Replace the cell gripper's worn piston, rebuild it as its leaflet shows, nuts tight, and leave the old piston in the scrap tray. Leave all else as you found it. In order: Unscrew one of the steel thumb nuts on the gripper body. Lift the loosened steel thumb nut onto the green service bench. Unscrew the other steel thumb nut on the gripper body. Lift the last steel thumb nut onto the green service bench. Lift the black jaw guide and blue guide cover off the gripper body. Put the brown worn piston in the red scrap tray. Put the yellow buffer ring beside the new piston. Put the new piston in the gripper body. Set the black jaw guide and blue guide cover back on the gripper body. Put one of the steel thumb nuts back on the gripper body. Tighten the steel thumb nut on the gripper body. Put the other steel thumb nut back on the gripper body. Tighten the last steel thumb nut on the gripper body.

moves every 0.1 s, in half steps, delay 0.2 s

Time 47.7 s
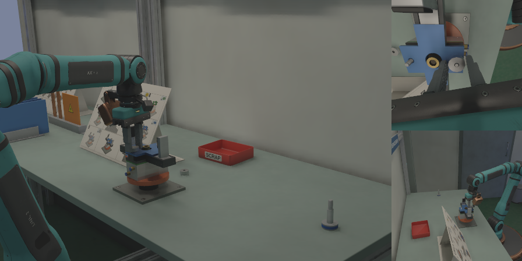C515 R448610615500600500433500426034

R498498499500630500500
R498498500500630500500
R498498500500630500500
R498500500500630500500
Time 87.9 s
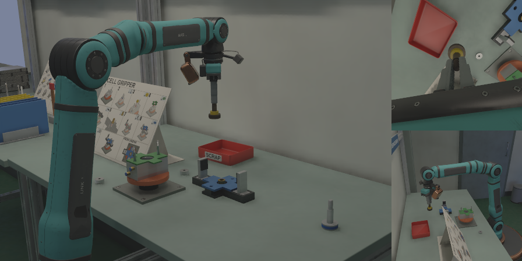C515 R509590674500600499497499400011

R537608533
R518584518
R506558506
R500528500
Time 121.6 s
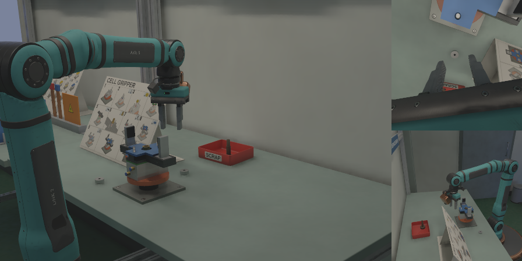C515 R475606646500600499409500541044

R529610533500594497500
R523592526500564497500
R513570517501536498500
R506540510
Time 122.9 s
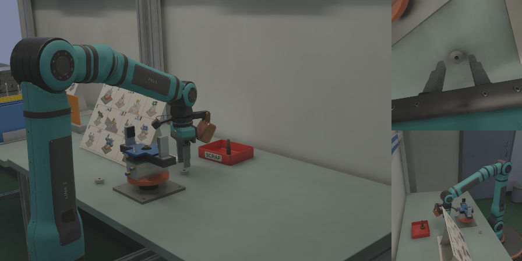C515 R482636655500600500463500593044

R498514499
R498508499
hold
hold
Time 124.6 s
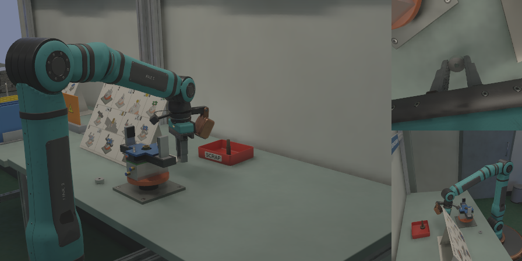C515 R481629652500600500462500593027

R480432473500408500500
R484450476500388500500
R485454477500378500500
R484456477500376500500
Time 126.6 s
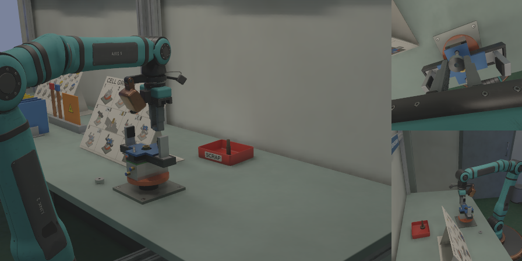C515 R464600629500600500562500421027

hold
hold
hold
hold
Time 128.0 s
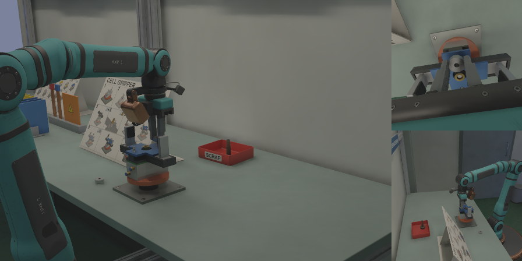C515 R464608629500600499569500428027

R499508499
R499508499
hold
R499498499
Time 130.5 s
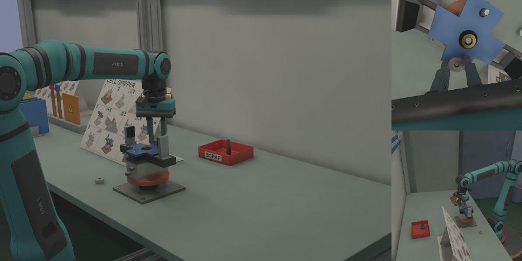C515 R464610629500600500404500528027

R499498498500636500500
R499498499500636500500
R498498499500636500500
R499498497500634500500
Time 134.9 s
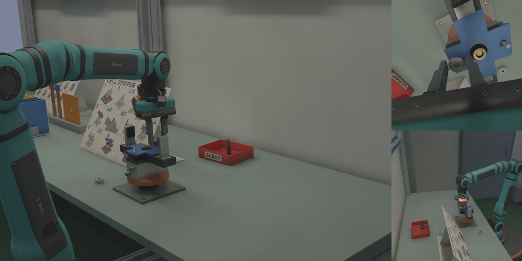C515 R464610629500600500419500441034

R499498498500370500500
R499496498500370500500
R500498500500370500500
R498498500500400500500
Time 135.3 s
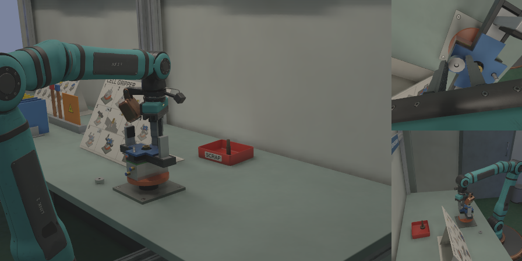C515 R464610629500600500486500401034

R498498500498440500466
hold
hold
hold
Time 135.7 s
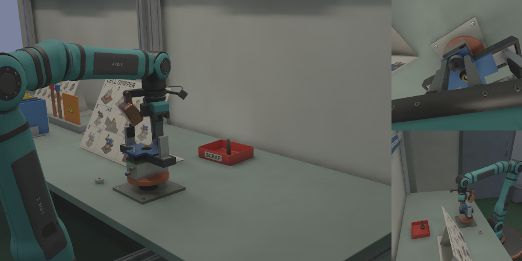C515 R464610629500600500539500408028

R499498497500502500500
R499498497500532500500
R499498497500576500500
R499498497500612500500
R499498498500626500500
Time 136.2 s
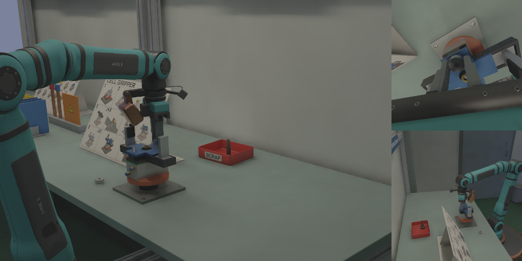C515 R464610629500600500537500407027

R500498498500630500500
R500498498500630500500
R499498498500632500500
R499498498500632500500
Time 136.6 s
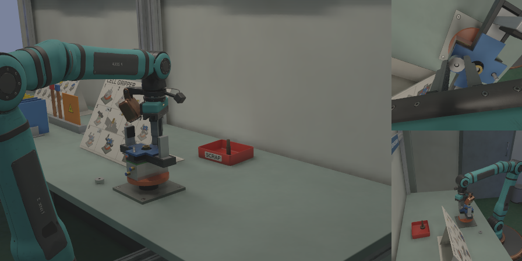C515 R464610629500600500467500406027

R499498499500632500500
R498498499500630500500
R498498499500630500500
R499498498500632500500
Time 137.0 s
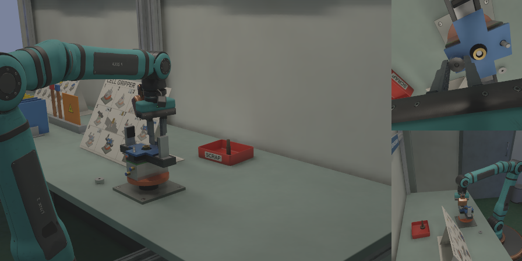C515 R464610629500600500409500458027

R500498498500632500500
R500498498500632500500
R499498498500630500500
R499498498500632500500
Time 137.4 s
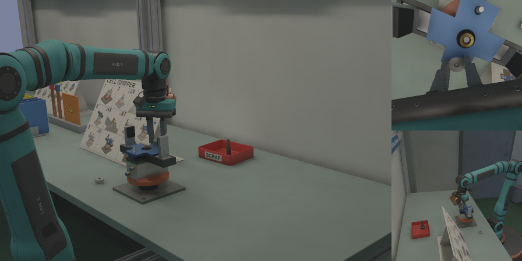C515 R464610629500600500407500537027

R499498499500632500500
R498498499500632500500
R499498497500630500500
R498498498500630500500
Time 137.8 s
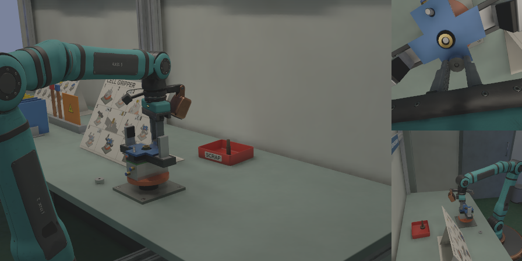C515 R464610629500600500462500593027

R500498498500632500500
R500498498500632500500
R499498498500632500500
R499498498500630500500
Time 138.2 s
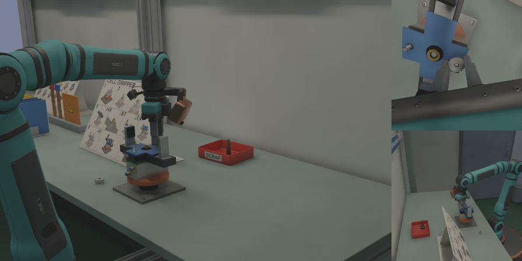C515 R464610629500600500540500591027

R499498499500630500500
R498498499500632500500
R499498497500632500500
R500498498500612500500
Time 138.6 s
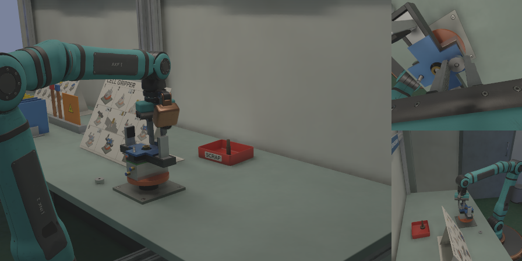C515 R464610629500600500590500544027

R500498498500568500500
hold
hold
R499498498500502500500
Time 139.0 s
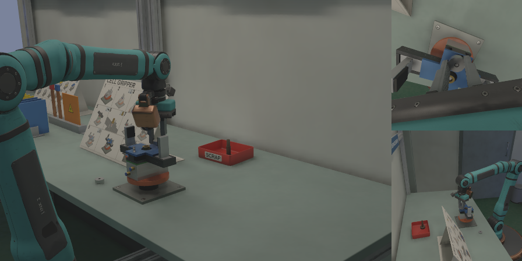C515 R464610629500600500595500468027

hold
hold
R499498498500500500510
R499498498500500500507
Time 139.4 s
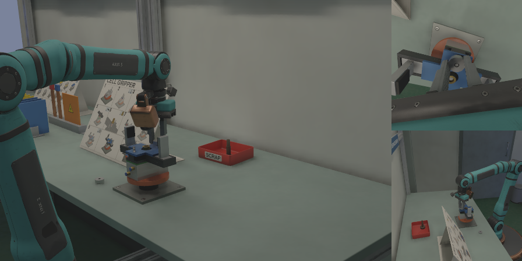C515 R464610629500600500594500465027

hold
hold
R497498499500480500500
R497498499500438500500
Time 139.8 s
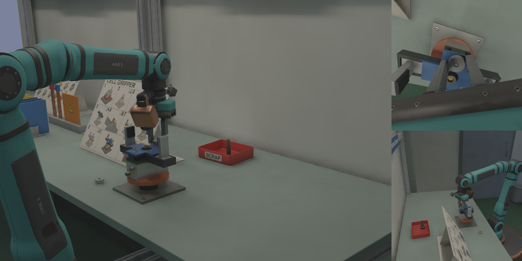C515 R464610629500600500594500465034

R499498498500398500500
R500498498500376500500
R500498498500370500500
R498498500500370500500
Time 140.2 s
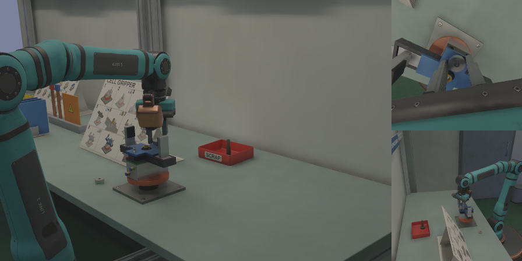C515 R464610629500600500600500495034

R498498499500370500500
R498498499500370500500
R499498499501368499500
R499498498502368499500
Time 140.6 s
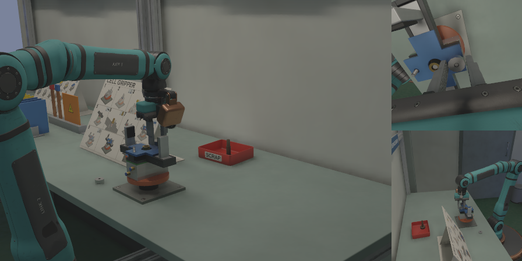C515 R464610629500600500580500560034

R499498498502370499500
R500498498500370500500
R498498498500370500500
R498498498500370500500
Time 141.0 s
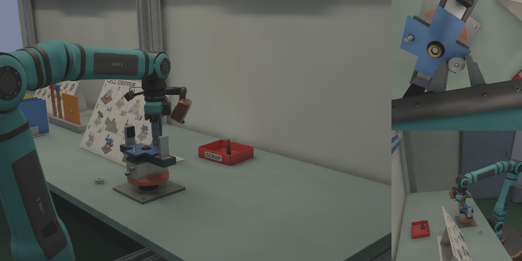C515 R464610629500600500512500599034

R499498497500370500500
R498498499500370500500
R499498499500368500500
R499498498501368502500
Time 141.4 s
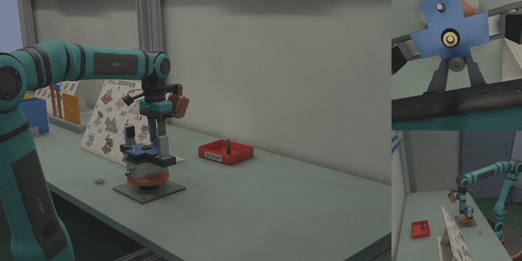C515 R464610629500600500430500571034

R499498498501370502500
R500498498500370500500
R500498500500370500500
R498498500500370500500
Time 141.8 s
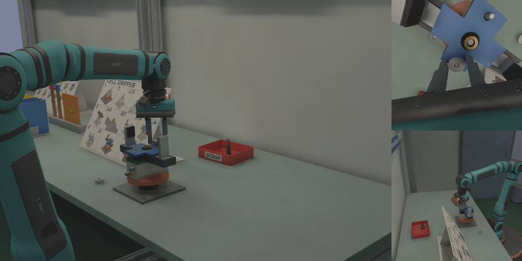C515 R464610629500600500400500499034

R498498499500370500500
R498498499500370500500
R500498497500368500500
R499498498500368500500
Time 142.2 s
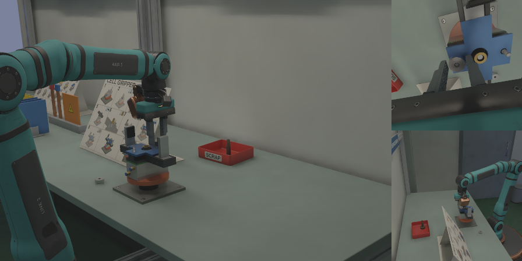C515 R464610629500600500431500428034

R499498498500370500500
R498498498500380500500
R500498498500416500500
R498498500500456500466
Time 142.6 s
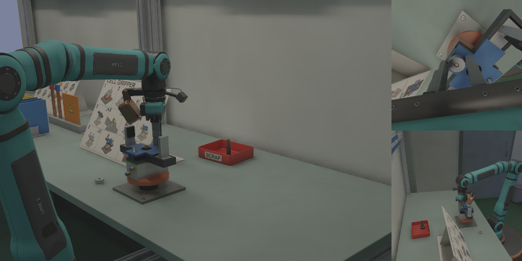C515 R464610629500600500505500400034

hold
R498498499
hold
R499498497500510500500
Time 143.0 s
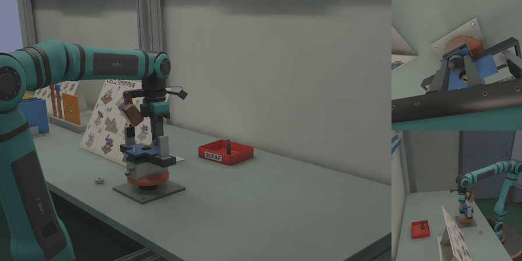C515 R464610629500600500541500409027

R499498497500548500500
R499498497500590500500
R499498497500620500500
R498498498500630500500
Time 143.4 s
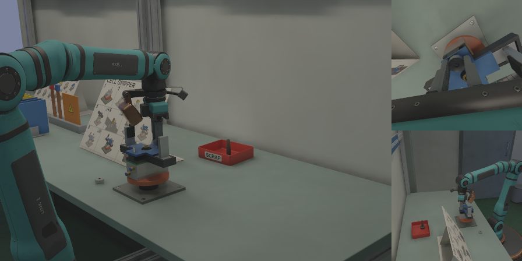C515 R464610629500600500526500404027

R498498498500632500500
R500498498500630500500
R499498498500630500500
R499498498500632500500
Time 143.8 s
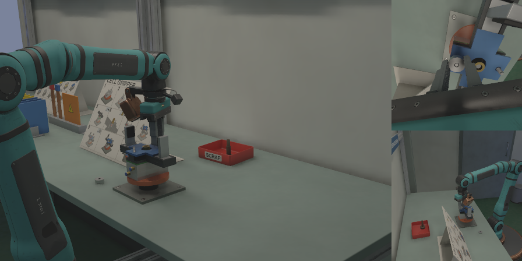C515 R464610629500600500450500413027

R499498499500632500500
R498498499500632500500
R498498499500630500500
R498498498500630500500
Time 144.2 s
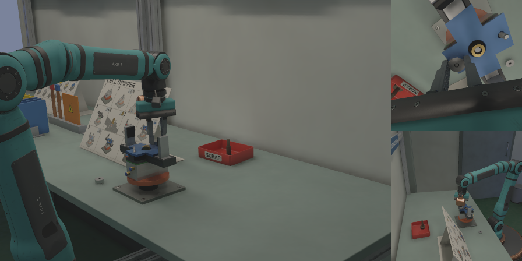C515 R464610629500600500403500476027

R500498498500632500500
R500498498500632500500
R499498498500632500500
R499498498500630500500
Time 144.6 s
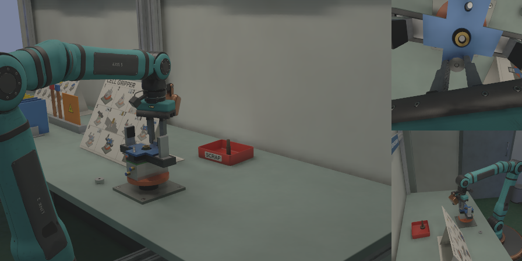C515 R464610629500600500415500553027

R498498499500630500500
R498498499500632500500
R501498498500632500500
R500498498500632500500
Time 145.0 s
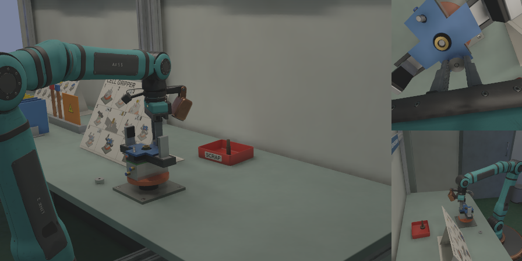C515 R464610629500600500479500598027

R500498498500630500500
R499498498500630500500
R499498498500632500500
R499498498500632500500
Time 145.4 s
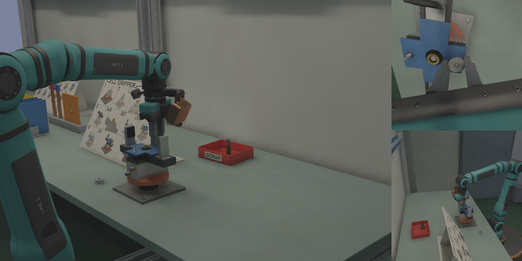C515 R464610629500600500556500583027

R498498499500632500500
R499498497500630500500
R499498498500628500500
R500498498500596500500
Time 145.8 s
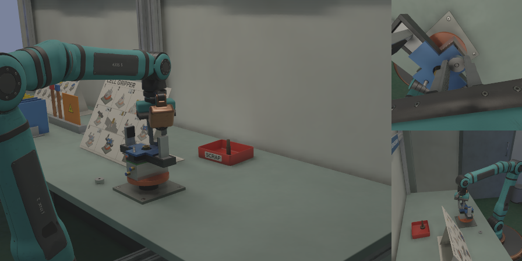C515 R464610629500600500599500517027

hold
hold
hold
hold
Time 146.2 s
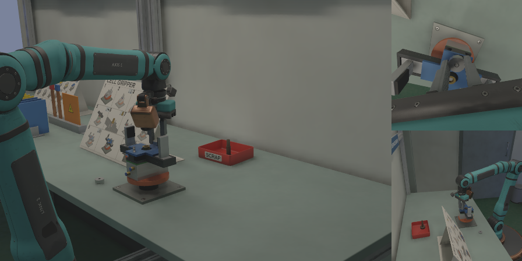C515 R464610629500600500594500466027

R499498498500502500510
R499498498500502500507
hold
hold
R497498499500482500500
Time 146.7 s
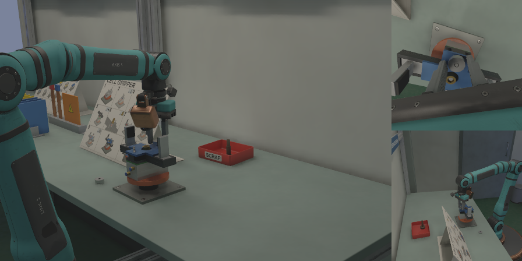C515 R464610629500600500594500465034

R497498499500442500500
R499498498500402500500
R500498498500378500500
R500498498500370500500
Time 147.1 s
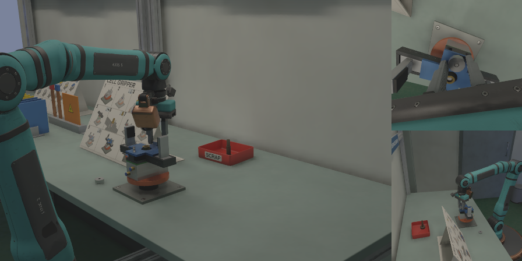C515 R464610629500600500597500476034

R498498500500370498500
R498498499501370498500
R498498499500370500500
R498498499500368500500
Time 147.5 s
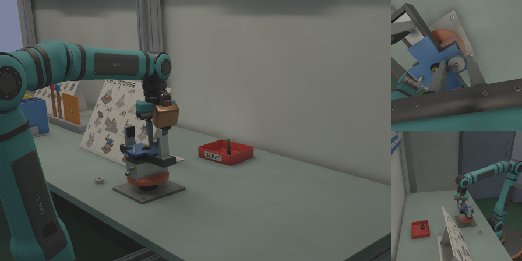C515 R464610629500600500587500550034

R499498498500368500500
R499498498502368499500
R500498498502370500500
R498498498500370500500
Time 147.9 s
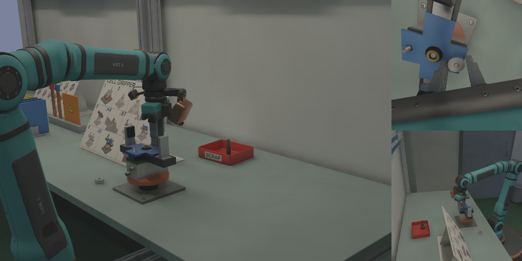C515 R464610629500600500534500594034

R498498498500370500500
R499498497500370500500
R499498497500370500500
R499498499500370500500
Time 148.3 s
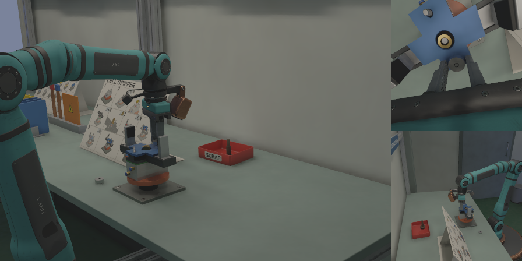C515 R464610629500600500447500585034

R499498498500370500500
R499498498501370502500
R500498498500368502500
R500498498502368500500
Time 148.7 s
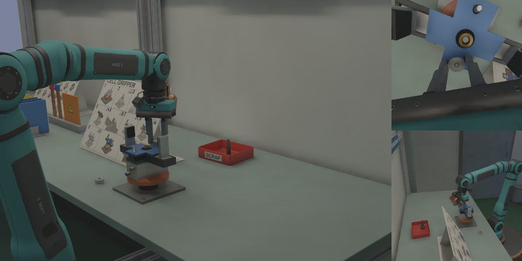C515 R464610629500600499402500521034

R498498500502370500500
R498498499500370500500
R498498499500370500500
R499498499500370500500
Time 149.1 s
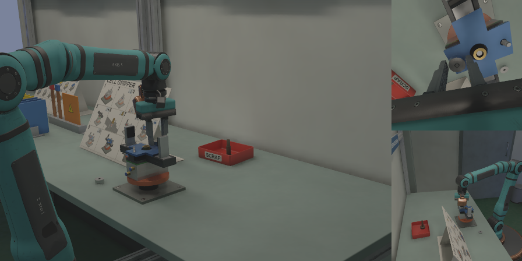C515 R464610629500600500417500444034

R499498498500370500500
R499498498500368500500
R500498500500376500500
R500498498500412500500
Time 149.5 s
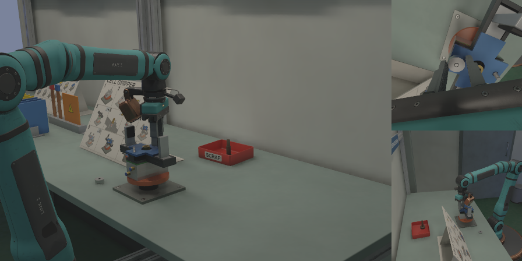C515 R464610629500600500482500402034

R498498500500452500466
hold
hold
hold
